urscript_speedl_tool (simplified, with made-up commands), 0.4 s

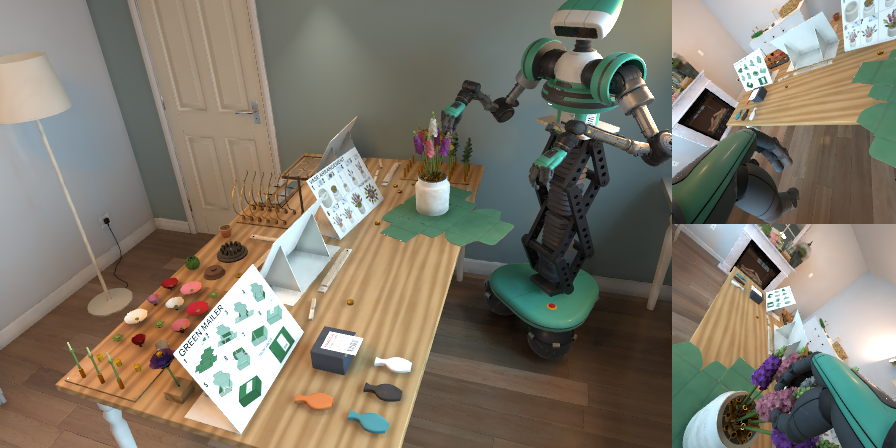R 434 783 2085, -26 97 -4, -67 -21 -71, 22, tips 15 28 124, 24 64 126, 6 67 125, -10 43 56, -22 41 51. L 671 827 1612, 0 100 0, 94 0 35, 28, tips 15 -25 124, 24 -68 126, 6 -69 125, -10 -40 66, -21 -39 60. Base. Camera 1152, -4 50 87, 100 9 0

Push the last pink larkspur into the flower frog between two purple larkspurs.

right: speedl(in_tool([0.000, -0.002, 0.024, 0.00, 0.00, 0.00]), a=5)
right: rq_move(236)
right: set_thumb([0.000, 0.000, 0.000])
right: set_index([0.000, 0.000, 0.000])
right: set_middle([0.000, 0.000, 0.000])
right: set_ring([0.000, 0.000, 0.000])
right: set_little([0.000, 0.000, 0.000])
left: speedl(in_tool([0.000, 0.000, 0.000, 0.00, 0.00, 0.00]), a=5)
left: rq_move(180)
left: set_thumb([0.000, 0.000, 0.000])
left: set_index([0.000, 0.000, 0.000])
left: set_middle([0.000, 0.000, 0.000])
left: set_ring([0.000, 0.000, 0.000])
left: set_little([0.000, 0.000, 0.000])
set_base([0.000, 0.000, 0.000])
